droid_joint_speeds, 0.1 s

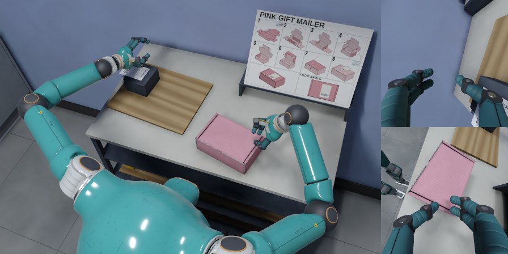R joints 63 40 -31 89 84 -90 22, 515 -79 989, 4 52 -85, 88 39 27, 21, tips 0 -20 145, 12 19 146, -12 18 147. L joints 55 90 -58 88 47 -7 66, 643 491 1066, 95 -10 -31, -33 -25 -91, 42, tips 0 30 146, 12 -29 147, -12 -29 146. Torso joints 485. Base. Camera -239 -370 2129, 47 37 -80, 52 -85 -8

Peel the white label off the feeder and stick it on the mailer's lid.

[0.02, 0.01, 0.01, 0.03, 0.00, -0.01, 0.03, 0.84, 0.000, 0.000, 0.000, 0.000, 0.000, 0.000, 0.000, 0.000, 0.000, -0.39, 0.23, 0.07, -0.39, -1.26, 0.91, 0.82, 0.67, 0.000, 0.000, 0.000, 0.000, 0.000, 0.000, 0.000, 0.000, 0.000, -0.005, 0.000, 0.000, 0.00]
